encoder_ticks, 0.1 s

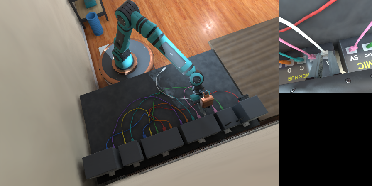R joints -51 16 99 -53 29 70, 681 623 54, 72 27 -64, -35 94 0, 15. Camera 1003 342 1133, -38 -11 -92, -3 99 -11
1470,2233,3178,1442,2377,2845,15

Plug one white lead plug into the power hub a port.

1471,2235,3177,1441,2376,2844,0
